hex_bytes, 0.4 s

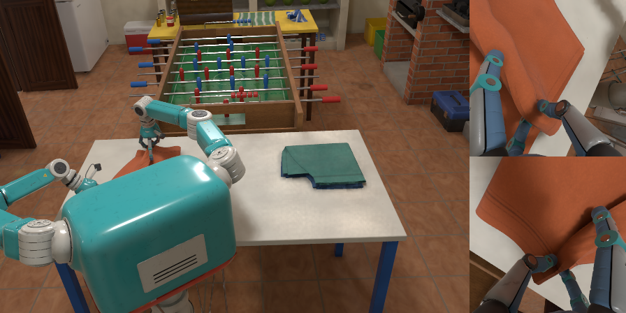R -404 998 1575, -1 99 14, -100 -1 -4, 2, tips 0 8 117, 75 0 122, 0 23 120, -75 0 122. L -503 988 1191, 67 74 3, 74 -67 2, 0, tips 0 -11 117, 75 0 122, 0 -24 121, -75 0 122. Base. Camera 1055, -3 56 83, 100 5 0

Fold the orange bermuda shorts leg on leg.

80A88986D800800800FFF8008008008008008008008008008008008007E373581A800800800FFF800800800800800800800800800800800800800800800
